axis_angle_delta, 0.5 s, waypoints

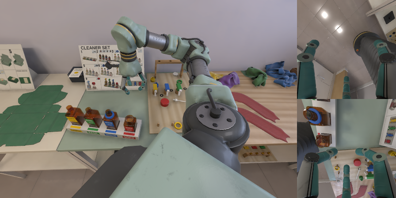R 389 -346 213, 0 1 -100, 9 -100 -1, 53, tips 0 -34 146, 30 17 146, -30 18 146. L 303 429 276, 0 0 -100, 50 -87 0, 142, tips 0 82 147, 71 -41 147, -71 -41 147. Base. Head -52 47. Camera 73 -63 588, 41 -53 -74, -79 -61 0

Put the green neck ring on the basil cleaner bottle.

right position: -2.6 -14.9 0.4; rotation: -0.01 0.01 -1.00 66.9; gripper: 5.4; thumb: 0.0 -0.1 0.0; index: 0.1 0.0 0.0; middle: 0.0 0.0 0.0
left position: 0.0 0.0 0.0
base: 0.0 0.0 0.0
head: 0.1 0.0
